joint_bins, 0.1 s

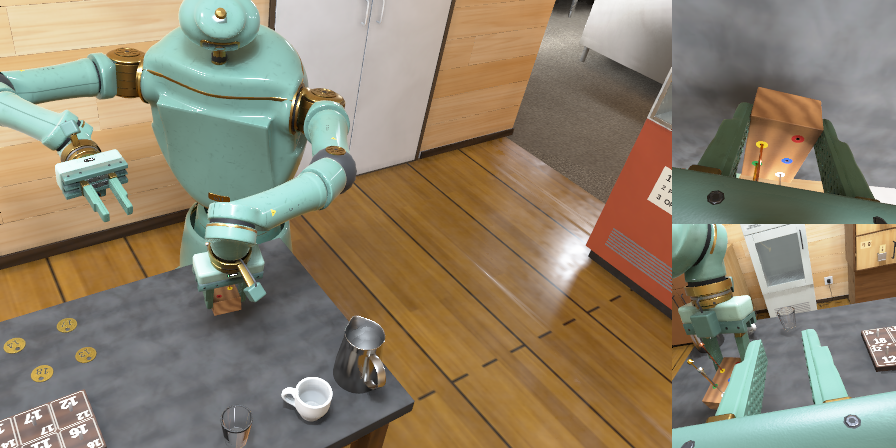R joints 115 39 -86 107 -139 28 -138, 661 2 231, 62 76 -18, 78 -63 0, 30. L joints 118 22 -91 49 153 -130 112, 665 201 91, -19 -11 -98, 58 -81 -2, 49. Torso joints 137. Camera 1414 468 893, -79 -9 -61, -21 97 12

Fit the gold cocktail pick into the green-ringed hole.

128 128 128 128 128 128 128 69 126 124 130 125 129 121 115 92 128
